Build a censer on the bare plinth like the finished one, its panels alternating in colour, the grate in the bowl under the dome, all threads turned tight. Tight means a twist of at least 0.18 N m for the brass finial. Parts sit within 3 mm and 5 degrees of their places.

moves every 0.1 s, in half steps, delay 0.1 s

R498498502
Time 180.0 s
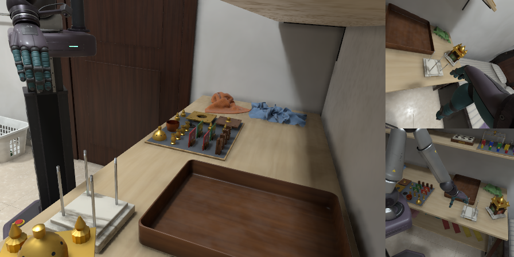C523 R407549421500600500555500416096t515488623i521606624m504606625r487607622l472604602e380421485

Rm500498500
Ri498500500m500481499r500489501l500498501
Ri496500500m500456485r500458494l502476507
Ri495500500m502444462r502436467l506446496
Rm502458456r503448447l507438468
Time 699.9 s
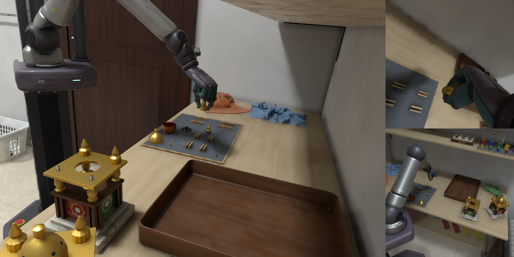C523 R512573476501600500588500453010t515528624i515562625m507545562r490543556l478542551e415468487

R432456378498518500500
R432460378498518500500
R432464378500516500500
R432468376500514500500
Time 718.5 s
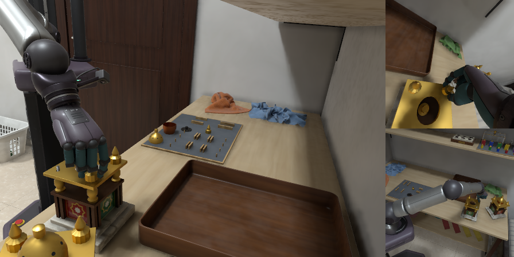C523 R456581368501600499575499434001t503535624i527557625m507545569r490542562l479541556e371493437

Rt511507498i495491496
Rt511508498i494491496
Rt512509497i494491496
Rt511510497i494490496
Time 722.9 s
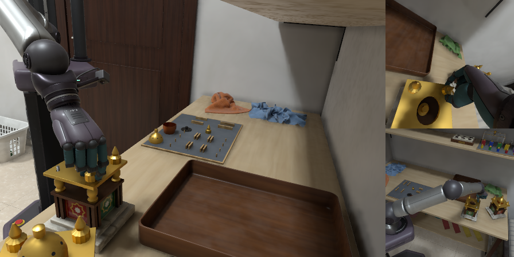C523 R456581367501600499575499434008t510530624i521562625m507545569r490542562l479541556e371493437

Rt508513496i498487496
Rt502499500i497500500
Rt501496500i499503500
Rt500495500i500504500
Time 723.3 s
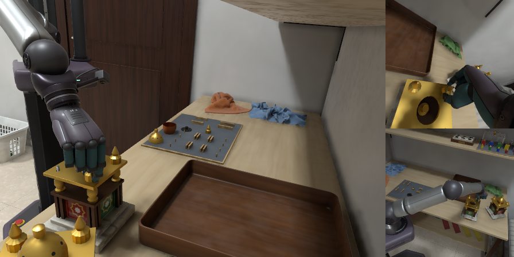C523 R456581368501600499575499434011t515529624i516564626m507545569r490542562l479541556e371493437

Rt497496499i503502499
Rt492499500i508500500
Rt487504500i512496500
Rt486507500i512493500
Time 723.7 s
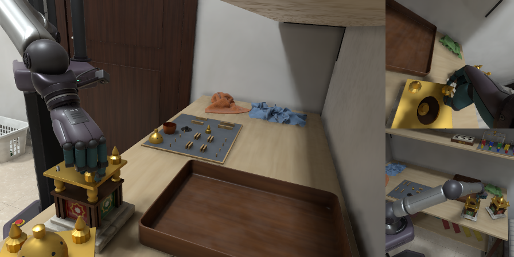C523 R456581368501600499575499434016t510525624i521566625m507545569r490542562l479541556e371493437

Rt492509499i507492499
Rt501510499i500491498
Rt508512499i494488497
Rt510512499i493488497
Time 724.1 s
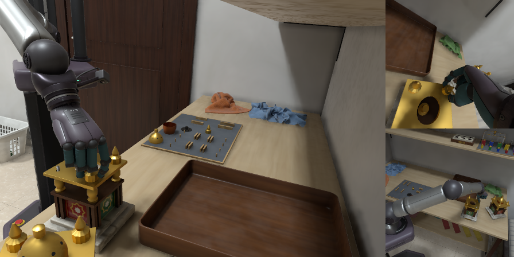C523 R456581368501600499575499434001t502535623i529557624m507545569r490542562l479541556e371493437

Rt510507500i494491498
Ri495492497
Rt511506498i494492496
Rt511507497
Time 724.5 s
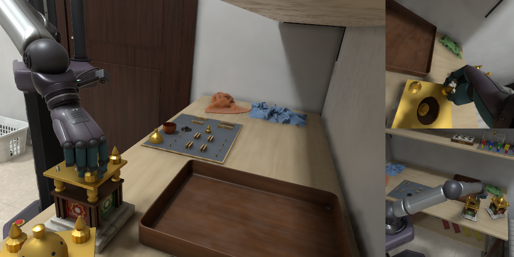C523 R456581368501600499575499434003t504534624i526559626m507545569r490542562l479541556e371493437

Rt512508497i494491496
Rt511510497i494490496
Rt511511497
Ri496488495
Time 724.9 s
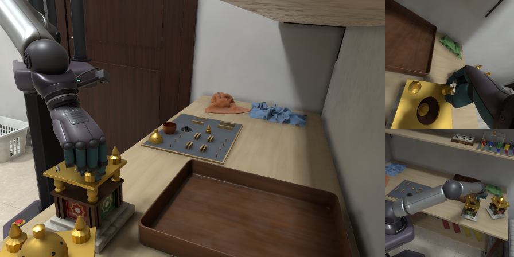C523 R456581368501600499575499434008t511530624i519562626m507545569r490542562l479541556e371493437

Rt508512496i499488496
Rt502497499i498501499
Rt501495500i500504500
Rt499495500i501504500
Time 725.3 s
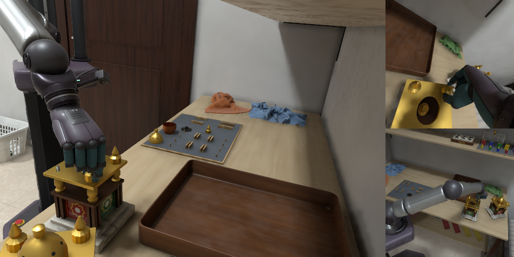C523 R456581367501600499575499434011t515528624i516564625m507545569r490542562l479541556e371493437

Rt494498500i506502500
Rt488502500i511498500
Rt485506500i513494500
Rt489508500i509492500
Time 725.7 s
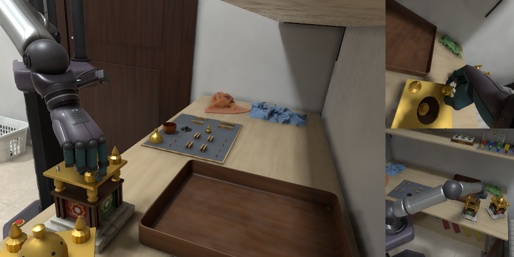C523 R456581368501600499575499434014t507526624i524566625m507545569r490542562l479541556e371493437

Rt498509500i503491499
Rt506511499i496489497
Rt510512498i493488496
Rt511507499i494490497
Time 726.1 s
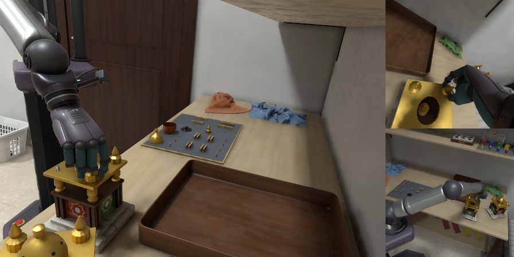C523 R456581368501600499575499434001t502535624i529557625m507545569r490542562l479541556e371493437

Ri494491497
hold
Rt511507498i494491496
Rt511508497i494491495
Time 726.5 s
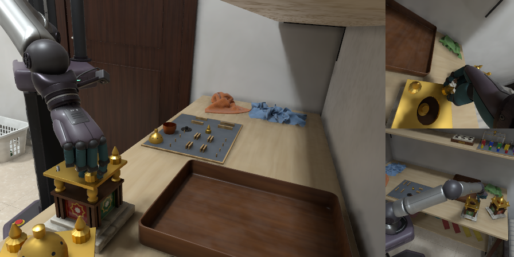C523 R456581368501600499575499434003t504533624i526559626m507545569r490542562l479541556e371493437

Rt512509496i494490495
Rt512510496i495489495
Ri496488496
Rt509513496i497488496
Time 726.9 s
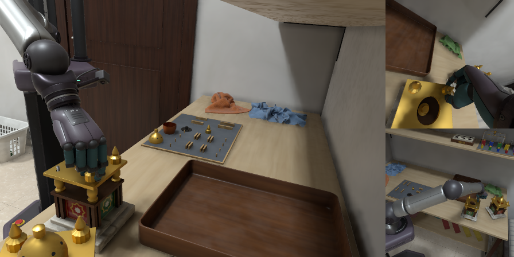C523 R456581368501600499575499434009t511529624i519562625m507545569r490542562l479541556e371493437

Rt504499500i497500500
Rt502496500i498503500
Rt501495500i500504500
Rt496497500i503502500
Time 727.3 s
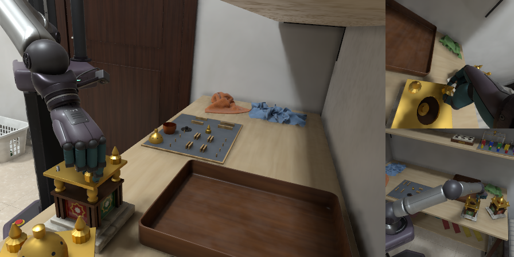C523 R456581368501600499575499434013t515527624i515565626m507545569r490542562l479541556e371493437

Rt490500500i509499500
Rt486505500i513495500
Rt487508500i512493500
Rt494509500i506492499
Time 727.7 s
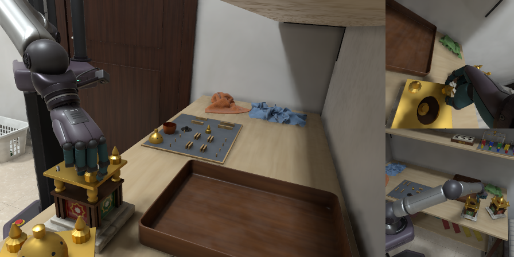C523 R456581368501600499575499434010t501528624i528563626m507545569r490542562l479541556e371493437

Rt503510499i498490498
Rt509512498i493488496
Rt512508499
hold
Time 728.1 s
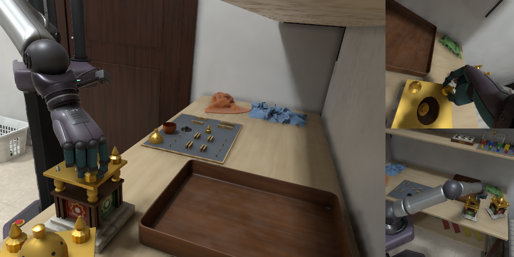C523 R456581368501600499575499434001t502535624i527558625m507545569r490542562l479541556e371493437

hold
Rt511507498i495491496
Rt512508498i494491496
Rt512508497i493490496
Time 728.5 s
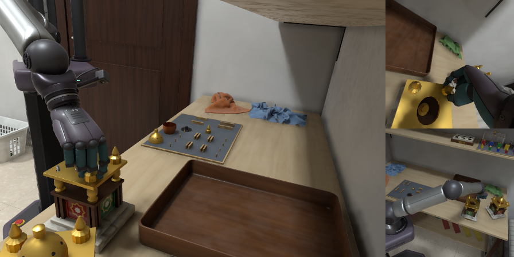C523 R456581368501600499575499434005t505533624i525560625m507545569r490542562l479541556e371493437

Rt512509497i493489496
Rt512511496
Ri496488495
Rt505500499i497500499
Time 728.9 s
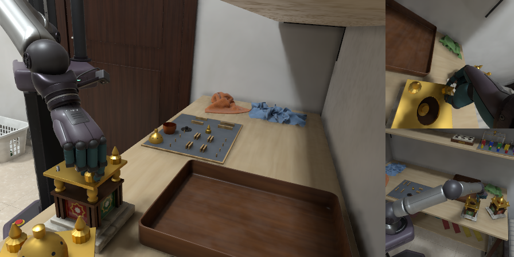C523 R456581368501600499575499434010t511529624i518563626m507545569r490542562l479541556e371493437

Rt502498499i498502499
Rt501495500i500504500
Rt499497500i502502500
Rt493499500i507500500
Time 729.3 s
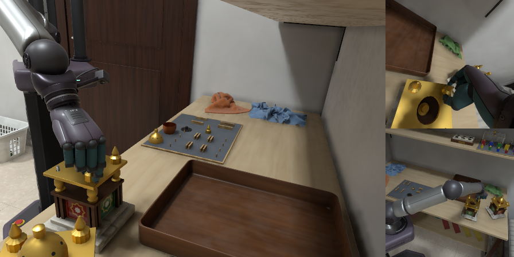C523 R456581368501600499575499434016t514525624i516567625m507545569r490542562l479541556e371493437

Rt488503500i512496500
Rt486507500i513493500
Rt491508500i509493499
Rt499510500i501491499
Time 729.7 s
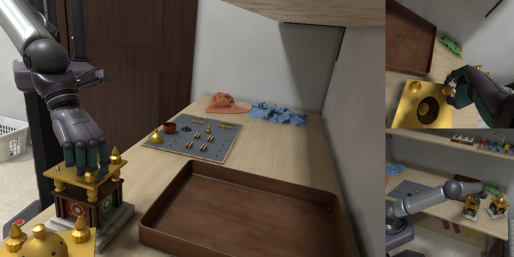C523 R456581368501600499575499434010t501529624i529562625m507545569r490542562l479541556e371493437

Rt507512499i495489497
Rt510512498i493487496
Rt511507500i494490497
Rt511507499
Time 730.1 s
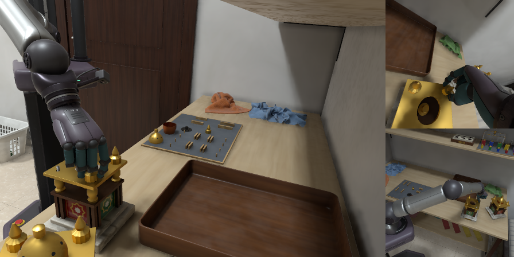C523 R456581368501600499575499434001t502535624i529558625m507545569r490542562l479541556e371493437

Rt512507499i494491496
Rt511508498i493490496
Rt512509497i493490495
Rt511510496i493489495
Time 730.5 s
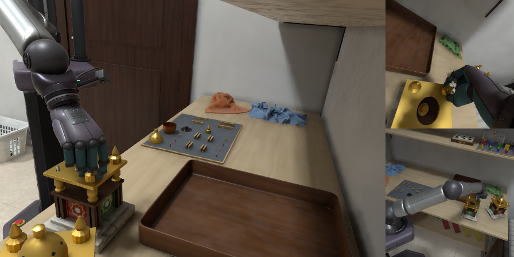C523 R456581368501600499575499434006t506532624i524561626m507545569r490542562l479541556e371493437

Rt511511496
Rt509512496i496488496
hold
Rt503510497i500489497
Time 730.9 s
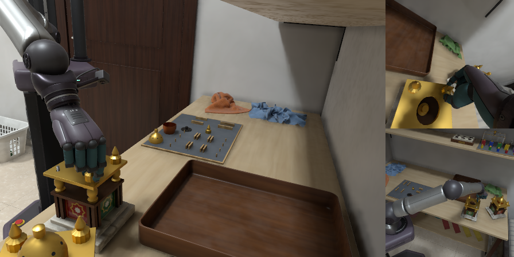C523 R456581367501600499575499434009t515530624i516563625m507545569r490542562l479541556e371493437

Rt500502499i500497499
Rt500495500i500503500
Rt500495500i500504500
hold
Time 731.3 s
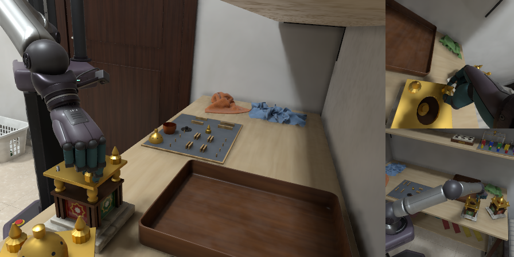C523 R456581368501600499575499434013t515527624i516565626m507545569r490542562l479541556e371493437

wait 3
Rm500500502r500500501
Rt500501501i499501500m500499504r500500502l500500502
hold
R498500502t500501500m500499503r500500502
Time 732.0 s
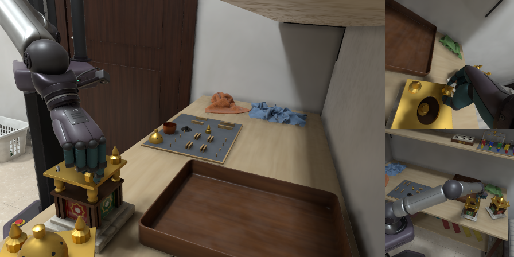C523 R456581368501600499575499434016t515525624i515568626m507544572r490542563l478541557e371493437

R500502502500500502500l500499501
R500504502502500502500r500499501
Rr500499501
Rl500499501
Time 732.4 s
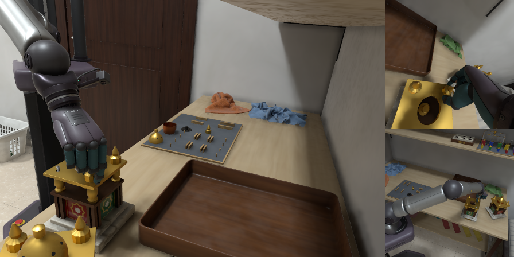C523 R456581368500600500575500434015t515525624i515568626m507543574r490541565l478540558e372493437

Rr500499501
Rl501499501
hold
Rt500502500i500497500
Rt500504500i500494500
Rt500504500
Rt500504500i501494500
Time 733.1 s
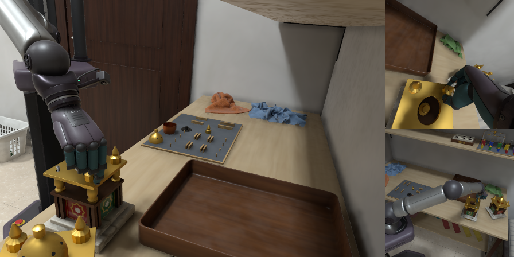C523 R456581368500600501575500434012t515528624i515565626m507543574r490540566l479539560e372493437

Rt500501500i500497499
Rt500505499i501493498r500500499l500500499
Rt501509498i502490497m500500497r500500497l500500498
Rt501512497i502488496l501500497
Rt501511497m500500497r500500497
Rt501512497i502487497m500500497r500500497l501501497
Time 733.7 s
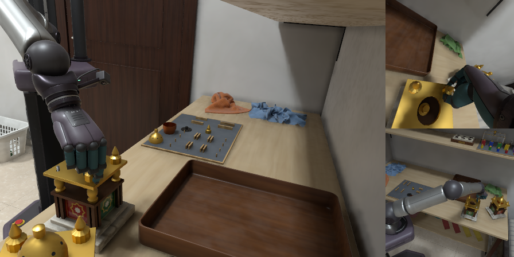C523 R456581368500600500575500434009t515529624i516563625m507543571r490540563l479539557e372493437

Rm500500497r500500497
Rm500500497r500500497l500500498
Rm500500497r500500497l500500498
hold
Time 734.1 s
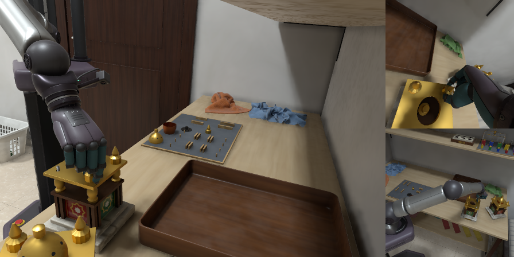C523 R456581368500600500575500434009t515529624i516563626m507543568r490540560l479540554e372493437

Ri501488496m500500497r500501498l500501498
hold
hold
Rt502512497m500501498r500501499l500501499
hold
hold
Rr499501499l500501499
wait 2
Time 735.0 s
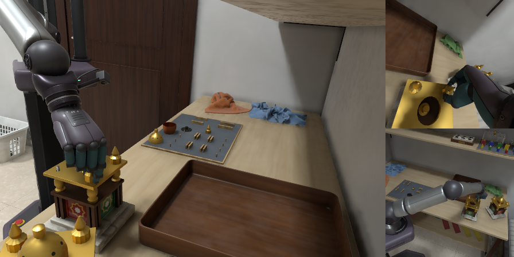C523 R456581368500600500575500434010t515529624i515563626m507544563r490542556l478542551e372493437

Rt501509498i502491498m500500501r500500501l500500501
Rt500498500i500502500m500500502r500499502l500499502
Rt499495500i500505500m500500503r500499503
Rt495496500i504504500m500500503r500499503l501499502
Rt489500500i510500500
Rt486505500i514495500m500500502r500500502l501500502
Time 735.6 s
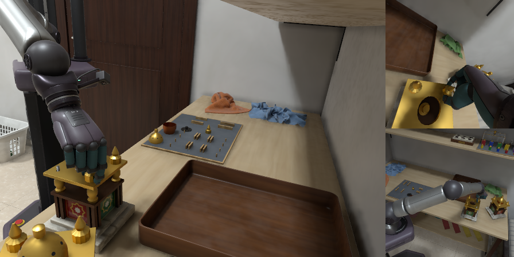C523 R456582368500600501575500434016t510525625i520567626m507544567r490541560l478541554e372493437

Rt488507500i512493500
Rt496509500i504492499m500500502r500500502
Rt505511499i497489498
Rt510513499i493487497l500500501
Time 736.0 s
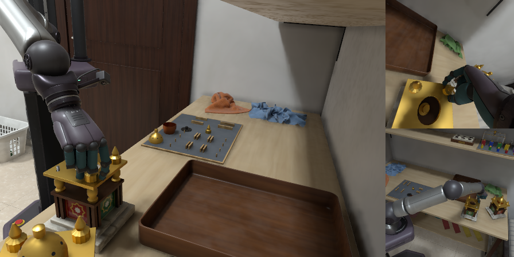C523 R456581368500600501575500434004t500533625i530560626m507544568r490541562l479541555e372493437

Rt511508499i494490497
Rm500500501
Rt511507499i495492497
Rt511508498i494492496r500500501
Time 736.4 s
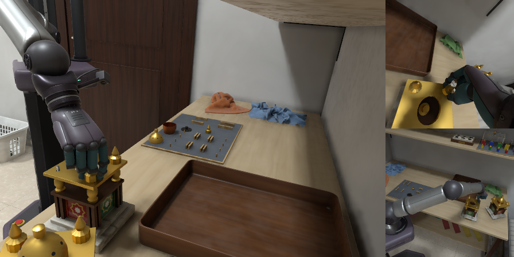C523 R456581368500600500575500434002t504534625i527557626m507544570r490541562l478541556e372493437

Rt512508498i494491496
Rt512509497i494491496
Rt511511497i494490496
Rt511512496i495489496
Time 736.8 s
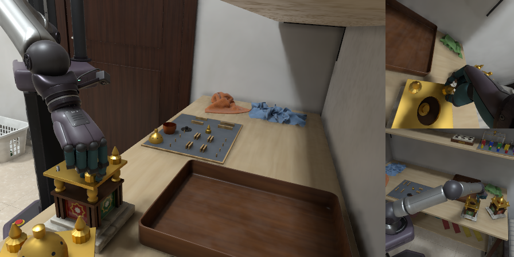C523 R456581368500600500575500434008t509530625i521561626m507544570r490540563l478541556e372493437

hold
Rt504499500i497501500
Rt502497500i498504500
Rt502496500i499505500
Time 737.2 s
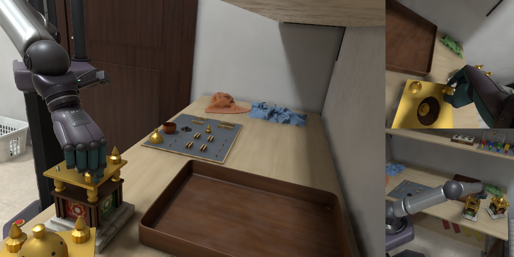C523 R456581368500600500575500434012t514528625i516564626m507544570r490540563l478541556e372493437

Rt498497500i502503500
Rt492499500i508500500
Rt487504500i513496500
Rt487507500i513493500
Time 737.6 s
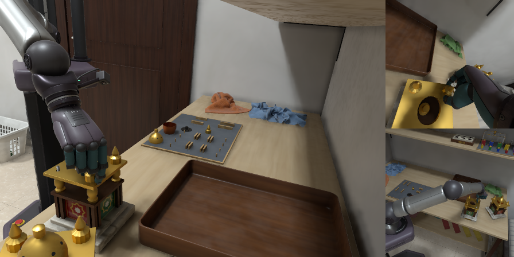C523 R456581368500600501575500434015t510525625i520566626m507544570r490540563l478541556e372493437

Rt492508499i507493499
Rt501510499i499491498
Rt508512499i494488497
Rt510512498i493487496
